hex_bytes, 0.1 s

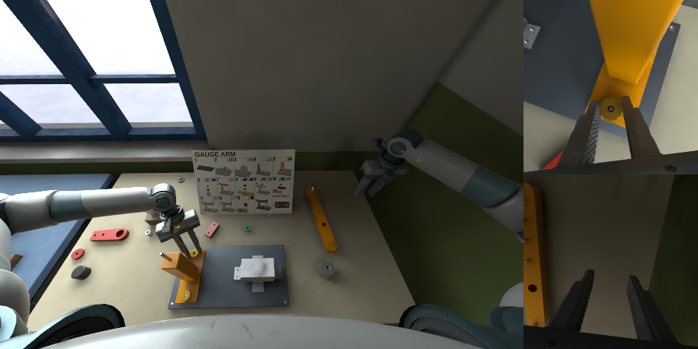R 420 594 400, 0 100 0, 100 0 2, 46. L -256 695 196, 19 91 -37, -88 -1 -48, 30. Base. Head 0 50. Camera 735, 0 77 64, 100 0 0

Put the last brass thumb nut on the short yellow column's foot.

800800800800800800A4C7FB7FA8006EF801A64CA7800800800800800
